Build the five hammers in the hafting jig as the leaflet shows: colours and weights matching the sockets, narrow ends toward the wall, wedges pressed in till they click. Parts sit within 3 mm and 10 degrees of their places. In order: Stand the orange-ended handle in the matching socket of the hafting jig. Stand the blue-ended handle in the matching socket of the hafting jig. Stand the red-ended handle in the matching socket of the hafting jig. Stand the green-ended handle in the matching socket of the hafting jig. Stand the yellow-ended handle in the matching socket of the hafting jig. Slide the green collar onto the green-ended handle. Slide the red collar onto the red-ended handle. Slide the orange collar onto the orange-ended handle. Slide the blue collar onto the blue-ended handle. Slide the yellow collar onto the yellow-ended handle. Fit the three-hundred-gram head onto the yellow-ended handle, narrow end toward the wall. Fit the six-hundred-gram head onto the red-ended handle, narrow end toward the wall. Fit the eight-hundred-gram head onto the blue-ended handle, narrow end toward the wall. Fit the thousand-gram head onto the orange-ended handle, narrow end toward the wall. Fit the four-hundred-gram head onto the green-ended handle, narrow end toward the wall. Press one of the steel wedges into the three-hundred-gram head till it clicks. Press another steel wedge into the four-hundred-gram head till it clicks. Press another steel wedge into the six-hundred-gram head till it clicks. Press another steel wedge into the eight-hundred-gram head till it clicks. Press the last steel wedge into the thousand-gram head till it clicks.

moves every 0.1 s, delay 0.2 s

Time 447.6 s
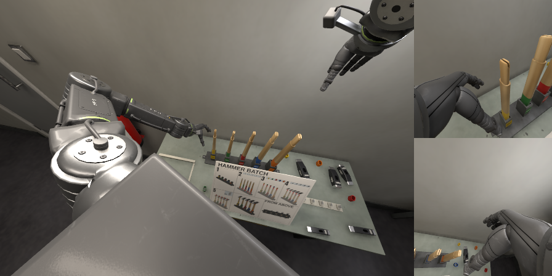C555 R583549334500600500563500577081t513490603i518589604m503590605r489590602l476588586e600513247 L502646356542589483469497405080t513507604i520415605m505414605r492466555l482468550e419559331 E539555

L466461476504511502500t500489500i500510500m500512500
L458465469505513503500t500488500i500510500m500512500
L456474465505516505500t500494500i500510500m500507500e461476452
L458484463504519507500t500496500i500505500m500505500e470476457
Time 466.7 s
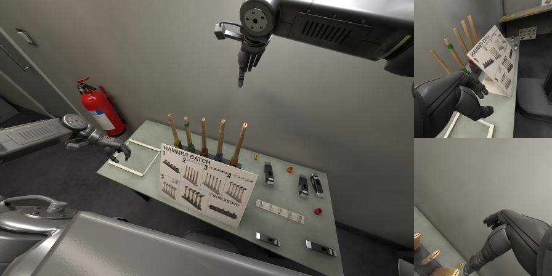C550 R521550360500600500515500599081t513490603i518589604m503590605r489590602l476588586e580514293 L404626320513592464410496457023t513479605i520442605m505443605r492466555l482467549e377552262 E508550

E420486
L502499499
hold
hold
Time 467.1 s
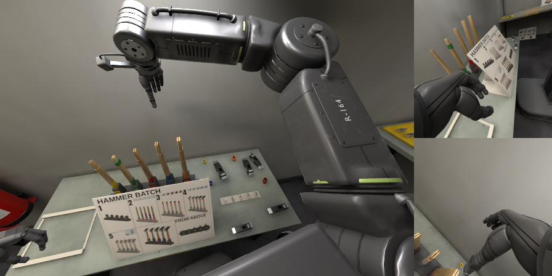C545 R455552351500600500465500594081t513490603i518589604m503590605r489590602l476588586e540516322 L373628259529592475443496418023t513479605i520442605m505443605r492466555l482467549e378554195 E479545

hold
hold
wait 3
Rr500495501l500499500
Ri501500500m501500500r500472498l501485506
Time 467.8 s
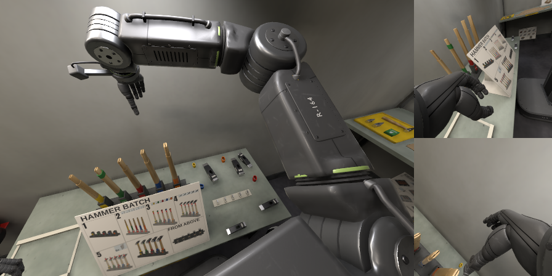C544 R447552347500600500458500591081t513490603i518589604m503590605r489590602l476588586e534516324 L372628250531592477449496414023t513479605i520442605m505443605r492466555l482467549e381554186 E475544

Ri502500500m502500500r501448478l504459500
Rr502454460l506448478
Rr500476459l504465462
Rr501494478l502487468
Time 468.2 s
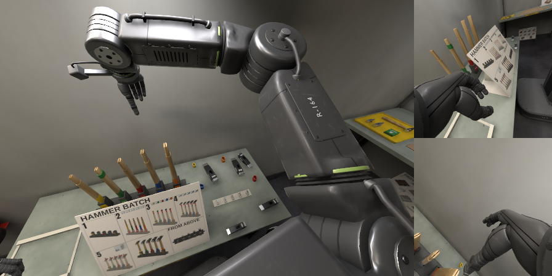C544 R447552347500600500458500591081t513490603i519589604m504590605r491558598l478568592e534516324 L372628250531592477449496414023t513479605i520442605m505443605r492466555l482467549e381554186 E475544

Rr501499493l500500485
Rr501500498l500500495
R504503501499498500500t500505501i500492501m500495500r500501497l500500497
R510511505498495501500t500510501i500487501m500489500e512502503
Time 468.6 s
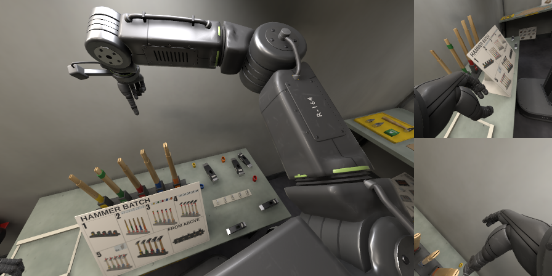C544 R447552347500600500458500591081t513489603i520589604m505590605r492533559l482533553e534516324 L372628250531592477449496414023t513479605i520442605m505443605r492466555l482467549e381554186 E475544

R518523510496491502500t500511501i500487500m500488500
R527536515495487504500t500513500i500489500m500488500
R533546519494484505500t500512500i500488500m500488500
R536552520493482506500t500512500i500489500m500488500
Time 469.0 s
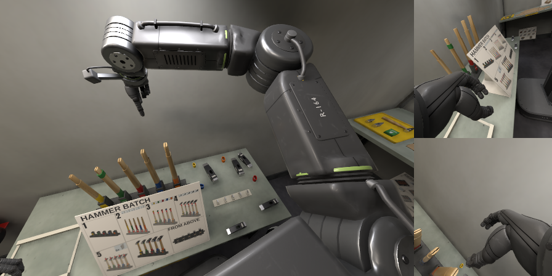C544 R449555349500600498454502589067t513499605i520576605m505580605r492534556l482532551e538517325 L372628250531592477449496414023t513479605i520442605m505443605r492466555l482467549e381554186 E475544

R537555520494482506500t500505500i500495500m500493500
R537556518495483506500t500504500i500497500m500495500
R537556517496484506500t500503500m500497500e541540503
R537556517497485507500t500504500e539537499
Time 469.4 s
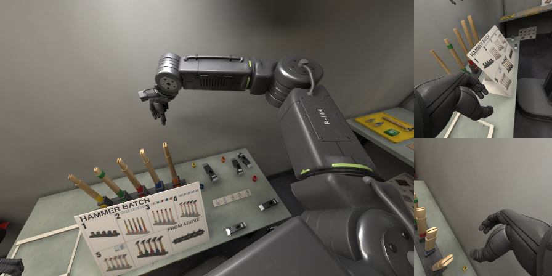C544 R461575356494599489435504575040t513512605i520564605m505566605r492534556l482532550e553530331 L372628250531592477449496414023t513479605i520442605m505443605r492466555l482467549e381553186 E475544

R537557516497486507500t500507499i500496499m500496499r500500499l500500499
R537557515499487508500t500501500i501500500m500499500
R537558513500488508500i500501500
R538558512502489508500t500498500l501500500
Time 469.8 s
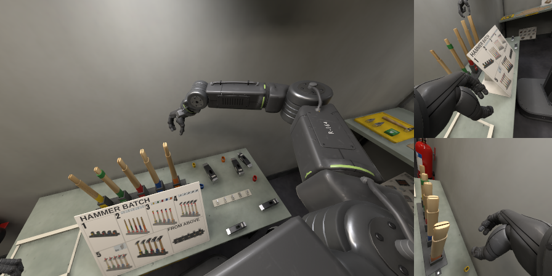C544 R473594361489598484422501562031t513517604i520561605m505562605r492534555l482532550e567543331 L372628250531592477449496414023t513479605i520442605m505443605r492466555l482467549e381553186 E475544

R538557510503490508500m500501500
R539557507505491508500
R540556505507493508500e525529484
R542555501509496507500
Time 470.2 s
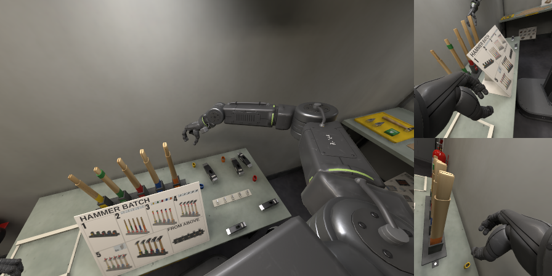C544 R486614365482597484414492551034t513516604i520563605m505562605r492534555l482532550e577556328 L372628250531592477449496414023t513479605i520442605m505443605r492466555l482467549e381553186 E475544

R545553497511498506500
R548551492513501505500
R551546488515502503500
R554540484515504501500
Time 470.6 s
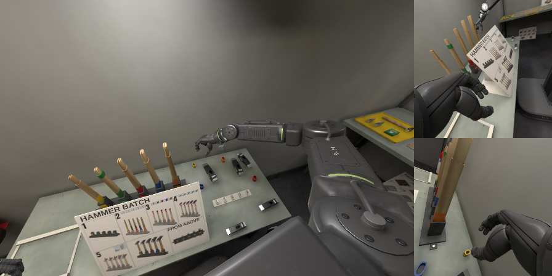C544 R498631366475596491413481546035t513516604i520563605m505563605r492534555l482532550e587567321 L372628250531592477449496414023t513479605i520442605m505443605r492466555l482467549e381554186 E475544

R557534482514504498500
R559529482511503496500
R561526484509501494500
R563524487506499492500
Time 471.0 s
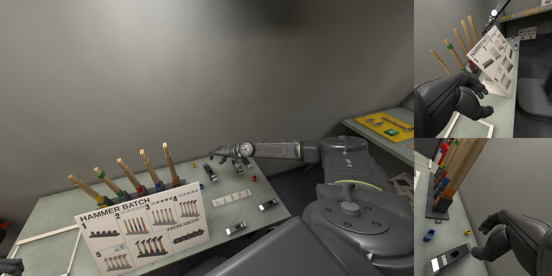C544 R515646362473596509415472545035t513516604i520563605m505563605r492534555l482532550e598572311 L372628250531592477449496414023t513479605i520442605m505443605r492466555l482467549e380554186 E475544

R564524489503496491500
R564524492500493490500
R564525495497491489500
R563525499495489489500e502502496
